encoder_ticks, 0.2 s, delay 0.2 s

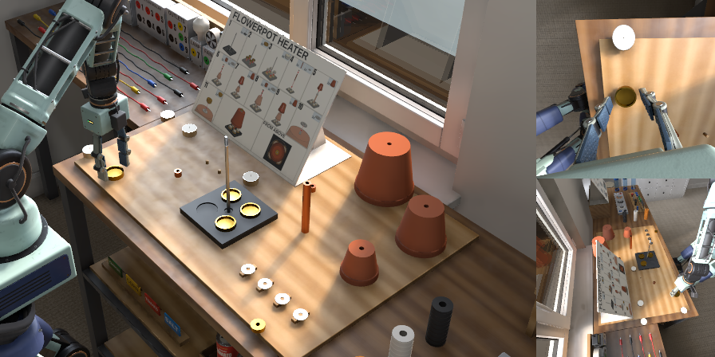R joints -8 52 33 105 -46 37 -31, 430 268 43, 0 0 -100, 98 18 0, 61. Torso joints 357. Base. Camera -378 -1082 1217, 55 56 -62, 71 -70 0
1953,2643,2422,3244,1527,2468,1698,61,357,0,0,2048

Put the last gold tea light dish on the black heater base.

1949,2646,2418,3244,1523,2462,1702,61,357,0,0,2048
